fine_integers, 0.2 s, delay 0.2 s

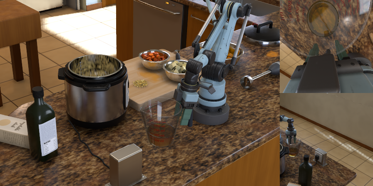R 124 182 93, 16 6 -98, 34 -94 0, 57. Camera 175 1700 1017, 6 -88 -48, -100 -8 2
12424,18214,9320,-30550,-5436,-2676,5690

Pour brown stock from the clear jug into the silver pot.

11948,18062,11600,-30609,-5441,-2318,8079
